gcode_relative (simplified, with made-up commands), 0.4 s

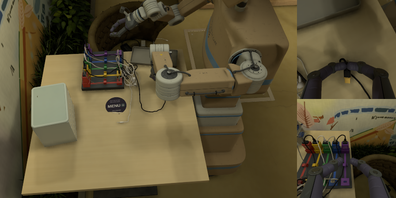R 556 -165 181, 81 -1 -59, -1 -100 0, 14, tips 0 -15 146, 0 15 147. L 321 28 21, -10 -27 -96, -92 39 -1, 0, tips 0 8 130, 0 -7 131. Base. Camera 429 899 1124, -3 -57 -82, -100 4 1

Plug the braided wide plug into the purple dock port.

T1 G91 G1 X0.0 Y0.0 Z0.0 A0.0 B0.0 C0.0 S13.3
T2 G91 G1 X1.8 Y-21.3 Z-12.2 A-0.7 B0.0 C-3.4 S0.0
